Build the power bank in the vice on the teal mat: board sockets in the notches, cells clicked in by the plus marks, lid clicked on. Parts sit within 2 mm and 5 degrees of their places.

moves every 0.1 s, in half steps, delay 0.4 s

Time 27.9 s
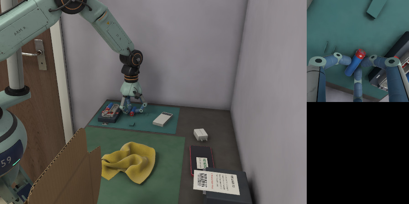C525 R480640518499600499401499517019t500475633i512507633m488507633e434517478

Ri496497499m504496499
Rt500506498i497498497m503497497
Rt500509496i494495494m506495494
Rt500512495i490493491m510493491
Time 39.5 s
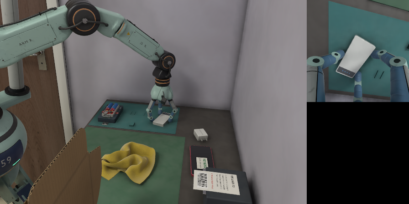C525 R513638504499600500411499546065t500458647i535520647m467519647e446532470

R498464500i496492498m509487496
R490444502500504500500t500515497i499491499m504488498
R480434503500516500500i499490498m501488498
R468450503500546500500
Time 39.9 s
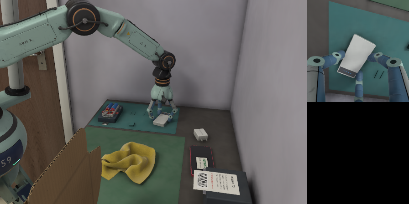C525 R513636504499600500411499546052t500460647i523518645m475519645e446531469

R458474506500578500500i500489498m500488498
R448492508500592500500
R442498508500596500500t500516496i501489499m500488498
R440500509500598500500
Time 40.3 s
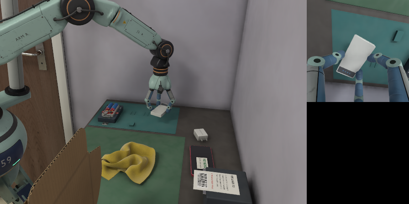C525 R508625505500600500420500560051t500459647i524517645m476517645e441521468

R440498509502596500500i502490499m499487498
R438500509502596500500
R438500509500596502500
R440500509500596502500
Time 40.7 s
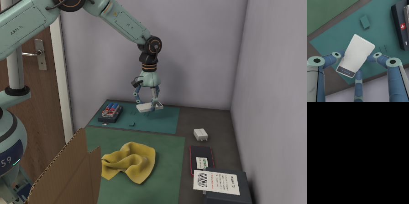C525 R496624506500600500479501598051t500458647i524516645m476517645e435513468

R440500509500596502500
R438500511500596502500
R440500509500596500500
R444500508500598500500
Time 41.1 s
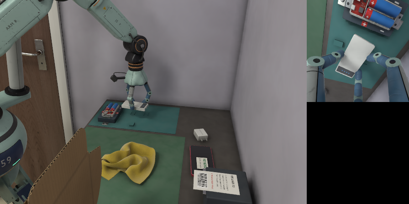C525 R483624508501600499549500587051t500458647i524516645m475516645e429506468

R450502506500594502500
R460502506500582502500
R470504505500564502500
R474512503500538502500
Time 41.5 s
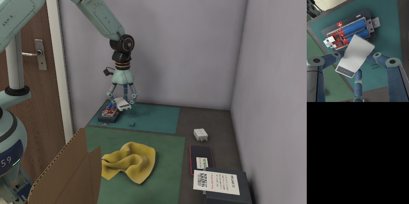C525 R470624510501600499595500532051t500458647i524516645m475516645e424501469

R478516503
R486512501
hold
hold
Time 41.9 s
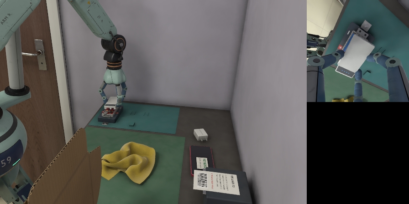C525 R462625511499600499599501484051t500458647i524516645m475516645e422499470

hold
R502508500502500504500t500518495i503490499m500489498
R504514498504500506500
R504516498
R502512500
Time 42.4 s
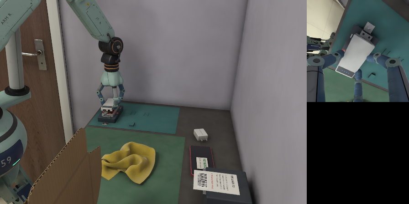C525 R461627511499600499599501484051t500458647i524516645m475516645e422499470

hold
R500502500
hold
hold
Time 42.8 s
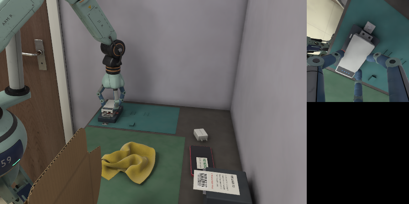C525 R461629511496600501599504484051t500457647i524516645m475516645e424501470

R500500500500502500500
R502502500
R502506500
R500508500
R500510500
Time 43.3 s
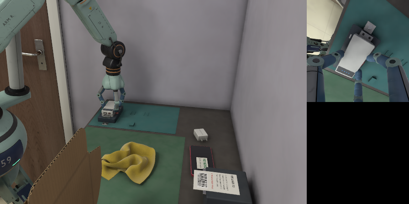C525 R461630511496600501599504483051t500457647i524516645m475516645e424501471

R500510500
R500514500
R500516500
R498516500500500498500
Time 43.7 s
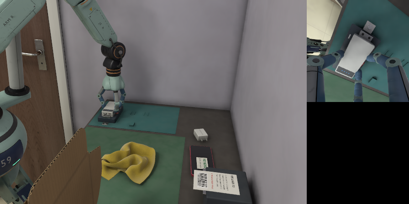C525 R461631511496600501598504483051t500457647i524515645m476516645e425502471

hold
R500512500500500500500t500517497i493495498m507494498
hold
hold
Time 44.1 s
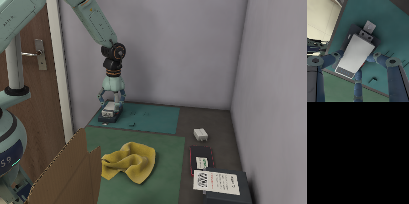C525 R461632511497600501598504483051t500457646i524515644m476516644e425503471

R500512500i496493498m505492498
R500510500
R502502500
R502494500
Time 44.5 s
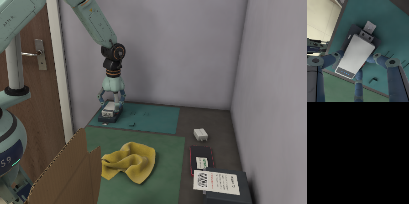C525 R461632511496600501598504483049t500458646i521517644m478517644e425503471

R502494500i497491498m504491498
hold
hold
R500498500t500509499i498496499m502495499
R500500500t500501500i500501500m500501500
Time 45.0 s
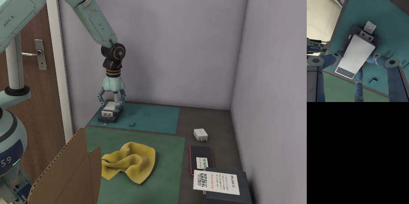C525 R461632511496600501598504483049t500458647i522517644m478517644e425502471

Rt500498500i502501500m498501500
R500498500t500496500i504502500m496502500
R500488500t500490500i516507501m484507501
R500474500t500486499i520508501m480508501
R500456500t500493499i516506501m484506501
R500438500t500501500i509503501m491503501
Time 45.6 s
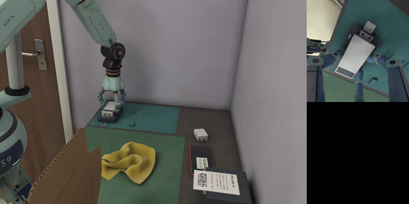C525 R461631511497600501598504483054t500455647i523518644m476519645e424502471

R500422500i504501501
R502416500t500504500
R502430500
R500452500t500501500
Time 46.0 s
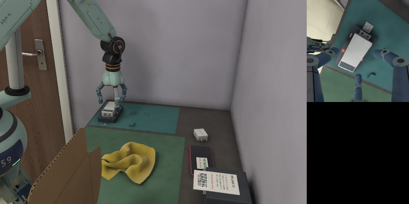C525 R461622511497600501598503483086t500445646i542525646m458526646e420497468

R500478500
R500494500
Rm499499500
hold
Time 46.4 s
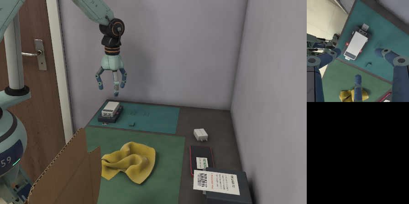C525 R461607511497600501598503483086t500449646i544525647m456526647e414491463

hold
hold
hold
hold
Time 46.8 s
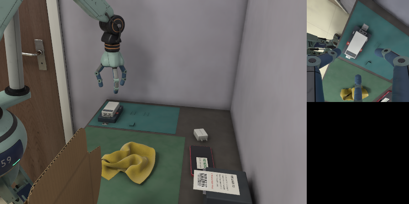C525 R461606511497600501598504483086t500449647i544525647m456525647e414491463

hold
hold
hold
hold
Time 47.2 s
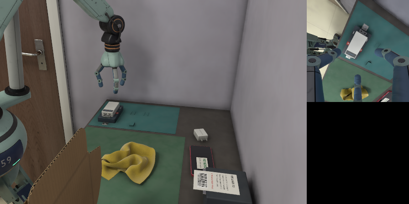C525 R461606511497600501598504483086t500449647i544525647m456525647e414491463

done
